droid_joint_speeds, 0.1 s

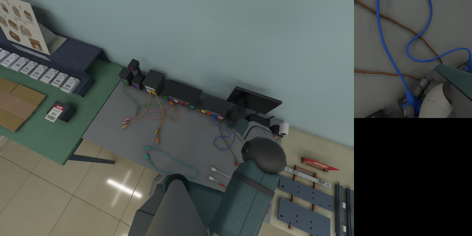R joints -77 72 79 5 -119, 235 621 32, 64 48 -60, -70 6 -71, 10, tips 17 29 107, 18 65 107, 7 44 72. Torso joints 778. Base. Head 107 69. Camera -77 227 903, -10 35 -93, 96 28 0

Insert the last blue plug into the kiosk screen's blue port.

[-0.03, -0.13, 0.22, -0.10, -0.03, 0.89, 0.010, 0.024, 0.002, 0.004, -0.015, 0.000, -0.010, 0.001, 0.023, 0.000, 0.000, 0.000, 0.00, 0.00, 0.00]
